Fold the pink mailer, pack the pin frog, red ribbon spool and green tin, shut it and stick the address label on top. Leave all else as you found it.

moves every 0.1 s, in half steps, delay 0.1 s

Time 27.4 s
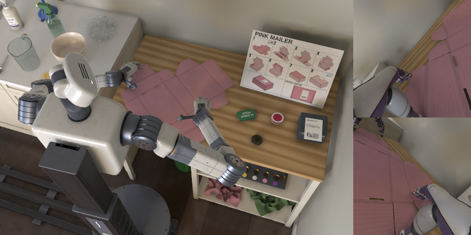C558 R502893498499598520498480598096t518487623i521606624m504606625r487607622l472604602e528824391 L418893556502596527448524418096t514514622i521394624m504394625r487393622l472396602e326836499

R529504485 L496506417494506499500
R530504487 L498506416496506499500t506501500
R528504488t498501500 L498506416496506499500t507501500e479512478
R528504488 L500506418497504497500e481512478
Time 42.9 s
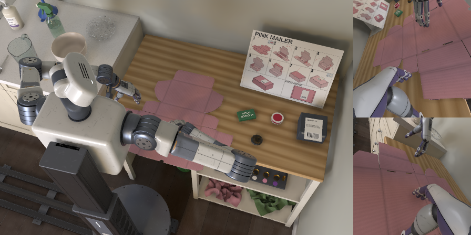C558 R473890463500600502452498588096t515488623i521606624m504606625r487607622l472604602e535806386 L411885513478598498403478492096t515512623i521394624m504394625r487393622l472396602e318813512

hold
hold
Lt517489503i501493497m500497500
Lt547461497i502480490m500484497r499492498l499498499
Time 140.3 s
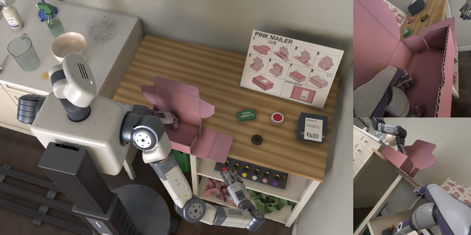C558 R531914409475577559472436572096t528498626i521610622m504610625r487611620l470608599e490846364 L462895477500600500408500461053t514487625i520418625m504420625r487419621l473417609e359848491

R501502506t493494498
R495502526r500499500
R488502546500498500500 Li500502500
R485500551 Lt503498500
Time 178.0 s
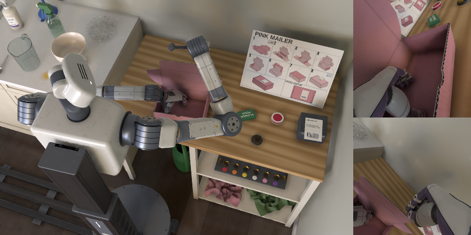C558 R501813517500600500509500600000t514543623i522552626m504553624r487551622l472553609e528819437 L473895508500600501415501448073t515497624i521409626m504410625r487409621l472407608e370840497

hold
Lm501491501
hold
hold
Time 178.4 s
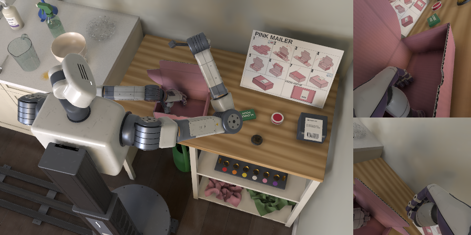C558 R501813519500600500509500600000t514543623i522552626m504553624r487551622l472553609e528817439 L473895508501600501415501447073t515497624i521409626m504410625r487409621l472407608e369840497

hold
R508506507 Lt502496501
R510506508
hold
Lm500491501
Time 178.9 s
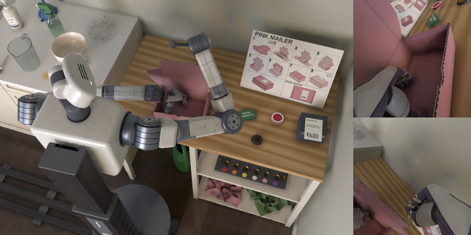C558 R502813520500600500509500600000t514543623i522552626m504553624r487551622l472553609e528817439 L473895508500600501415501447072t515497625i521409626m504409625r487409621l472407608e369840497

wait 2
R500516492500504500500
R498526482500506500500 Lm501490501
R500528484500506500500
R502524491
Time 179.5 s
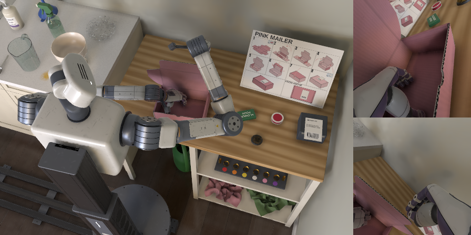C558 R501816518500600500511500599000t514543623i522552626m504553624r487551622l472553609e529819436 L473895508500600501415501448072t515497625i521409626m504409625r487409621l472407608e370840497

R502522498 Lt503497500
R502518502
R505512503
R505510503
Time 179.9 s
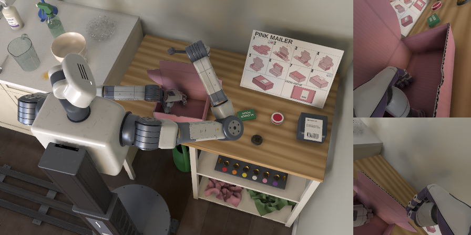C558 R500819516500600500512500599000t514543623i522551625m504553624r487551622l472553609e529820433 L473895508500600501415501448072t515497624i521409626m504409625r487409621l472407608e370840497

R503512495
R501514485 Lt502498500
R500514480
R500514480
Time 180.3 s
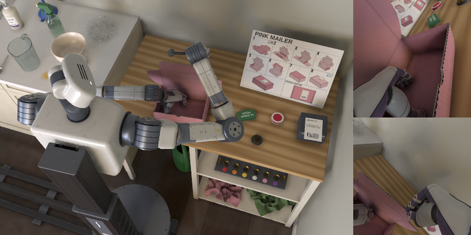C558 R500820514500600501512499599000t513542624i522550625m504553624r487551622l472553609e530821431 L473895508500600501415501448072t515496624i521409626m504409625r487409621l472407608e369840497

R500516480t501503499
R499516478
R499516476i500500501
R499514478 Lt503498501
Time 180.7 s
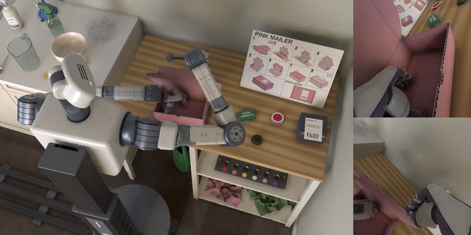C558 R499820509500600501512499599000t513542624i522549625m504553624r487551622l472553609e531821426 L473895508500600501415501448072t515497624i521409626m504409625r487409621l472407608e369840497

R502512489t501503499 Lt503499501
R504510499 Lm500491502
hold
hold
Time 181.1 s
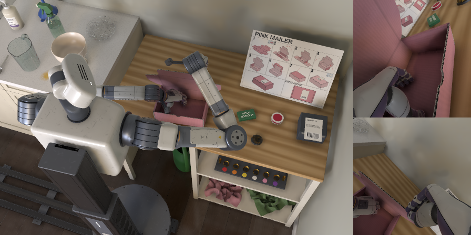C558 R498822504500600501512499599000t513542624i522549625m504553624r487551622l472553609e531821423 L473895508500600501415501448073t515497625i521409626m504409625r487409621l472407608e370840497

hold
R507508503508498500500 Lm500492501
R506510501516494500500
R506510499521492502500
R506510501523492501500
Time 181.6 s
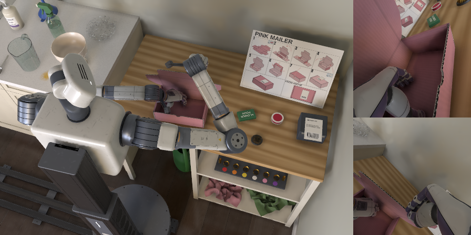C558 R498822504500600507510493599000t513542624i522549625m504553624r487551622l472553609e532822418 L473895508501600501415501448073t515497625i521409626m504409626r487409621l472407608e369840497

R506510501523492501500
R506512501523492501500
R506514499523492501500
R503516497522490499500
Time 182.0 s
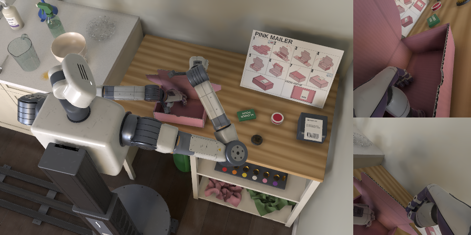C558 R498822504498598522505478597000t513542623i522550625m504553624r487551622l472553609e530825406 L473895508501600501415501448073t515497625i521409626m504409626r487409621l472407608e369840497

R503518497520490500500
R505518497518488500500
R505520497516486500500
R506522499513484501500 Lm501493500
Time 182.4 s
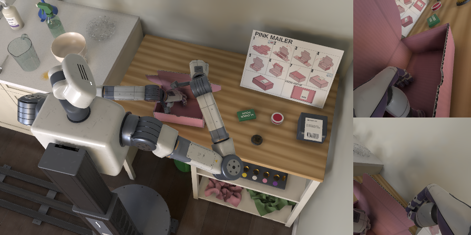C558 R498823503496592538498462592000t513542623i522550625m504553624r487551622l472553609e525830395 L473895508501600501415501448073t515497625i521409626m504409626r487409621l472407608e369840497

R506524501508484500500
R507526503504484499500t503515494i499494497m500497499 Lt504500500
R505528505502482498500t505527487i498486493m500494497
R506528507499484496500t506532482i498483491m500492496
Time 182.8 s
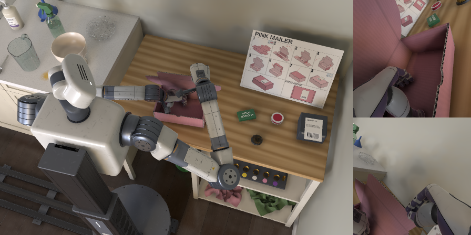C558 R498824501491588547488452587000t513542623i522550626m504553624r487551622l472553609e522832388 L473895508500600501415500448073t515496625i521409626m504408625r487409621l472407608e370840497

R504526507497490497500t505531483i497480491r500496500l500496500 Lm501495501
Rm501495498
Lt504501500m500497501
Ri499478490
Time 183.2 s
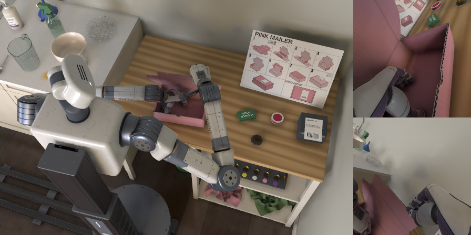C558 R497824501489587548479451585000t513547622i520552626m503552624r487548622l472550610e523831386 L473895508500600501415501448073t515496624i521409626m504406625r487409621l472407608e370840497

R508524510
R509526512500498498500 Lm500498501
R507528513505496495500t506529484 Lt504501500i501500499
R507530513507496494500 Lm500499501
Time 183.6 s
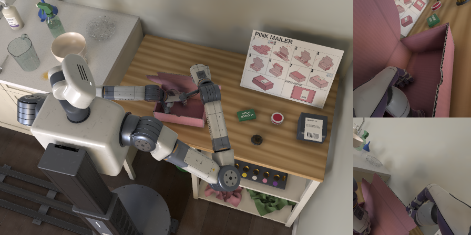C558 R498824501489587548479451584000t514547622i521551626m505552624r487547622l472549609e522831386 L473895508500600501415501448073t515497624i521409626m504407625r487409621l472407608e370840497

R507534513505496495500 Lm500499502
R507536513503496495500 Li500500501m500500502
R507538513501496496500 Lt504502501
R505538513499496496500 Lm500501501
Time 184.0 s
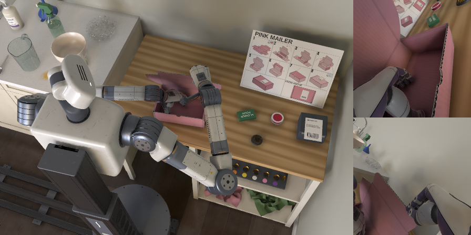C558 R498825501491583556474444579000t514547622i521552626m505552624r487547622l472549609e520833383 L473895508501600501415501448074t515497624i522409625m504407625r487409621l472407608e370840497

R505538513499496496500
Lt503500500i499499499m500499500
Lt501493500i499502500m501500500
R503510503500500498500 Lt501486500i500505500m500501500
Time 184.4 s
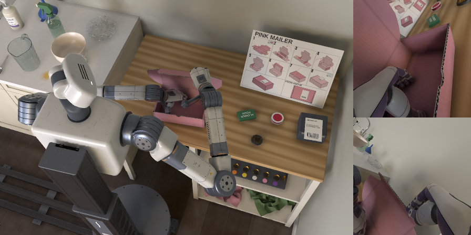C558 R498829502491582557472443577000t514546623i521551626m505552624r487547622l472549609e518835382 L474895508500600501415501448074t515499625i521410626m504409625r487409621l472407608e370840497

Lt501484500i500507500m500504500
Lt501488500i500506500m500503500
R504512507498498498500 Lt501493501i500503501
R503522503493490495500 Lt501496501i500501501
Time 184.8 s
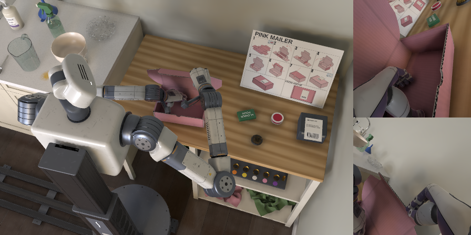C558 R498829502491581557471443577000t514546623i521551626m505552624r487547622l472549609e518835381 L474895508500600500415500448071t514496624i521411625m504408624r487409621l472407608e370840497

R502536500490482490500 Lt501497501
R502542502489478488500 Lt501498500i501500500m500500501
R503544505489478488500 Lt501499500i501499500
R499542506490480490500
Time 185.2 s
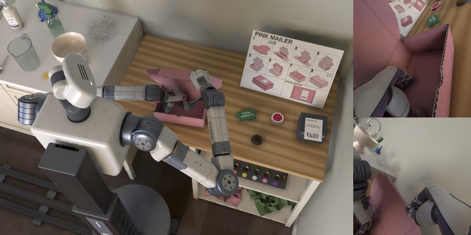C558 R498833501490584553461448576000t514545623i521551626m505551624r487547622l472549609e521831381 L474895508500600500415500448070t514496625i520412626m504411625r487409621l472407608e370840497

R497540507488482492500t505527485i497481491 Lt501499500
R493538508487486499500t505521489i498484493m500495498
R496538511488492503500t504513495i498491496m500497499r500504500l501504500 Lt501500500
R501538512487498507500t504516493i498489495m500496498 Lm500499500
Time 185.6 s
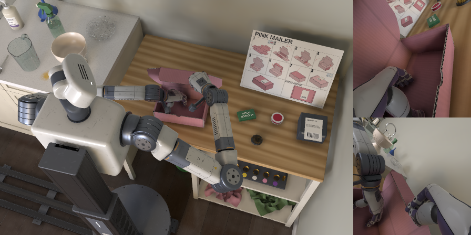C558 R497841501488589545449456574000t513548622i522550625m504552624r487547622l472549609e524828385 L474895508501600500415501448070t514496624i520412626m504411625r487409621l472407608e370840497

R505538513488502509500t505521490i499485493m501495498
R508536517488506509500t505523488i498484492m501494497l500501500
R510536518490508508500t506524488i499483492 Li501498500
R513536520491510506500t506524487m500492496
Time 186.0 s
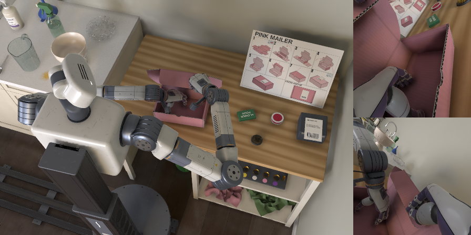C558 R496847502483591538451459577000t512548622i520551626m504553625r488549620l473553609e525828388 L474895508501600500415501448070t514496624i520412626m504411625r487409621l472407608e370840497

R514534517493510504500t506524487i497484492
R523522495494506501500t507524486i498483492
R534510468t506522488i499484492m501492496
R539504454t504513493i499490496m501495498
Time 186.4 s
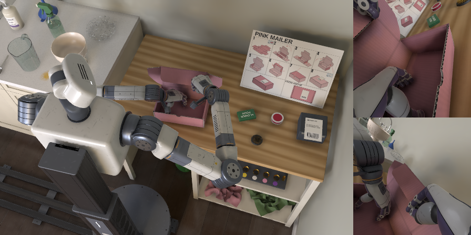C558 R498853504483593534457462582000t512550622i521550625m503553625r488549621l473553609e525829389 L474895508501600500415501448070t514496624i521412626m504411625r487409621l472407608e370840497

R537504457t503505497i500495498m501498499
R523504476t502496500i501500500m500500501
R509502496t501496500
hold
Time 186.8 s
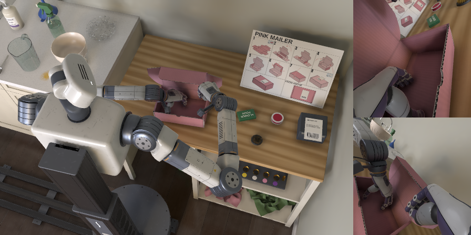C558 R506853495483593533458463582000t513549621i523549625m503554625r488551622l473553609e523827380 L474895508501600500415501448070t514496624i521412626m504411625r487409621l472407608e370840497

R503502503t501498500
Ri500500501
Rm500500499
R502502502
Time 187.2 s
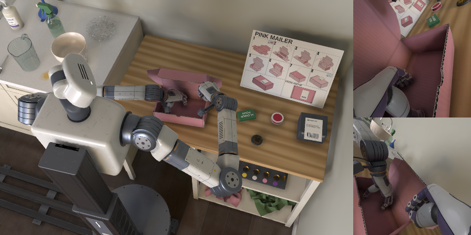C558 R506853495483593533457463582000t512546621i523550625m503554626r488551622l473553609e523827380 L474895508501600500415501448070t514496624i521412626m504411625r487409621l472407608e370840497

hold
Rm501499500
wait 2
R543522511500492500500t501498501i501502501m500500499r500501500l499502500
R586542518500482500500t501491502i501507502m500504500r500507500l500506500
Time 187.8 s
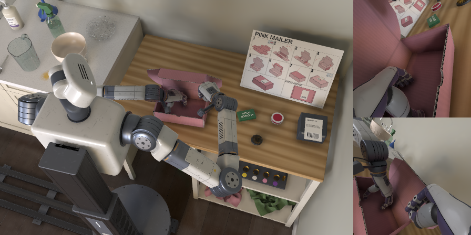C558 R507853495483593533457463582000t512546621i523550625m504554626r488551622l473553609e523827380 L474895508501600500415501448070t514496624i521412626m504411625r487409621l472407608e370840497

R605550522498476502500t500484502i502513502m500508500r500511500l500512500
R605548522498476502500t500484501i499513500m500510500r500508499l500509500
R602544524500476500500i499510500r500508500l500507500
R593542532500476500500t501496500i499508499l500504500
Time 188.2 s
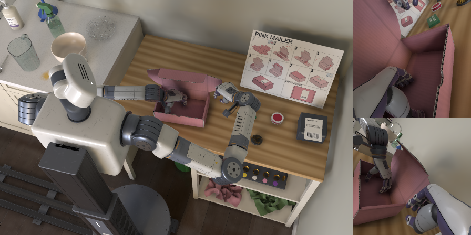C558 R528863499476593529444462574017t513530623i523562628m504563625r488561621l472563609e525830392 L474895508501600500415501448070t514496624i521412626m504411625r487409621l472407608e370840497

R574532555500478500500t501499501i499502499l500503500
R552520577500478498500t501500501i499500499
R522510579500476498500
R495504569498474498500t501501501i499499499
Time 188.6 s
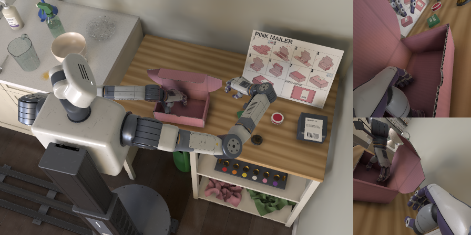C558 R541868511471592526432461562022t514528624i522565626m504565625r487565621l472567609e527830418 L474895508501600500415501448070t514497624i521412626m504411625r487409621l472407608e370840497

R475502543500470498500
R467500516500470498500
R471504488500476498500
R478506468500482500500
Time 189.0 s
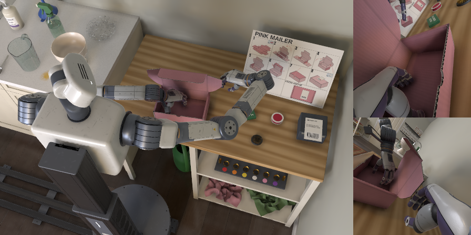C558 R535868517467593519420462546021t514529625i521564625m504565625r487565621l472567609e524826437 L474895508501600500415501448070t514497624i521412626m504411625r487409621l472407608e370840497

R481508453498490500500
R478508449
R473508451500504502500i500501500
R466506456500510502500
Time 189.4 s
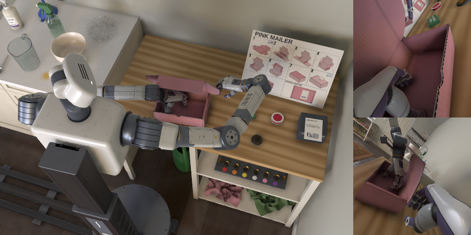C558 R530869507467593516417463541020t514529625i521563625m504565625r487565621l472567609e525829427 L474895508501600500415501448070t514497624i521412626m504411625r487409621l472407608e370840497

R456502467500518502500
R448500477500526502500i501504501e496508407
R446500486500532502500
R447500493500536500500i501504501
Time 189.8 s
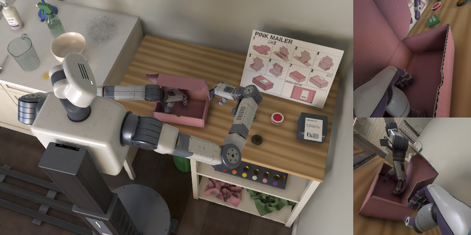C558 R520870500470593521424463554020t514529625i521563625m504565625r487565621l472567609e525833408 L474895508501600500415501448070t514497624i521412626m504411625r487409621l472407608e369840497

R452500505500538500500i501504501
R458500513500538502500i500501500
R462498521500538502500i500499500
R466498524500538500500m501502501
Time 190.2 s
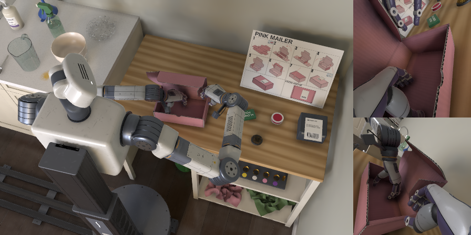C558 R511869501476593529442463572021t514529625i521566626m503563625r487565621l472567609e523834394 L474895508501600500415501448070t514497624i521412626m504411625r487409621l472407608e370840497

R470498529500540500500i500499500m501503501
R472500533500538500500
R475502536500538500500
R478502540500538500500
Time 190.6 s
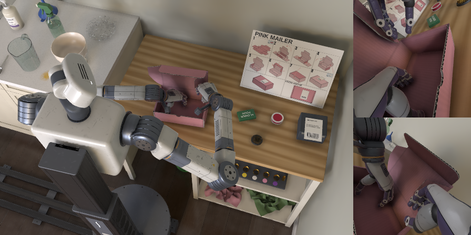C558 R504868506485593534465463586021t514529625i521565626m504565626r487565621l472567609e521834389 L474895508501600500415501448070t514497624i521412626m504411625r487409621l472407608e370840497

R482502541502536500500
R486502538502530500500
R494502526500520500500m500502500
R498500511498508498500
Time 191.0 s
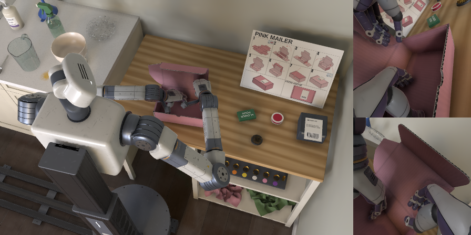C558 R500868513493593537486462592021t514529625i521565626m504564625r488564621l472567609e514843392 L474895508501600500415501448070t514497624i521412626m504411625r487409621l472407608e370840497

R497498488493498497500r500501500
R496498464489488496500
R491496441485480497500
R487494423481476496500e543438454
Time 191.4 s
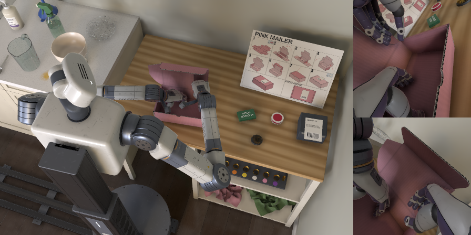C558 R499867509495594533483466593021t514529625i521565626m504565625r488565621l472567609e514842391 L474895508501600500415501448070t514497624i521412626m504411625r487409621l472407608e370840497

R486492417478474495500e541432454
R487492423479474497500e536432461
R492496453487482499500m500499500e523454476
hold
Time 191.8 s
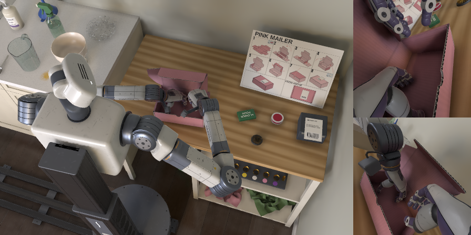C558 R496865490493598517464482591022t514529625i521565626m504566625r488565621l472567609e523828381 L474895508501600500415501448070t514496624i521412626m504411625r487409621l472407608e370840497

hold
R505502503498500500500
hold
hold
